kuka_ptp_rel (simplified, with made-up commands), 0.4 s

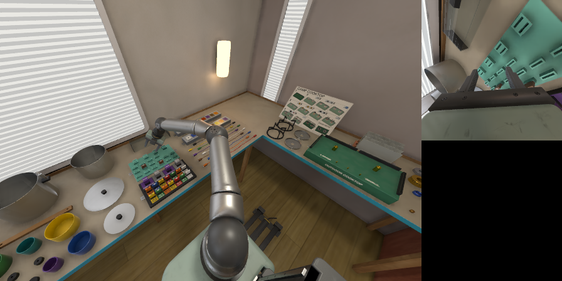R joints 43 81 75 71 -60 51 65, 748 -23 100, 33 40 -86, -63 -58 -51, 63. Torso joints 536. Base. Camera -4 96 772, 56 -47 -68, -65 -76 0

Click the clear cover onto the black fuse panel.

PTP_REL {A1 -13.19, A2 1.97, A3 -4.01, A4 -20.43, A5 -13.74, A6 -3.60, A7 -24.43}
